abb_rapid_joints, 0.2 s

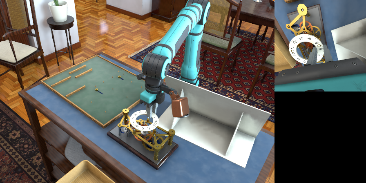R joints -8 10 87 0 82 -76, 759 104 141, 0 0 -100, -100 9 0, 22. Base. Camera 1415 454 820, -66 -43 -61, -56 83 3
MoveAbsJ [-8.4,10.5,87.1,0.1,82.2,-76.4], vmax, fine, tool0;
g_MoveTo 21.8;
Set_base [0.0,0.0,0.0];

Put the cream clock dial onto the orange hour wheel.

MoveAbsJ [-8.5,10.5,87.8,0.0,81.4,-76.4], vmax, fine, tool0;
g_MoveTo 0.0;
Set_base [0.0,0.2,0.0];
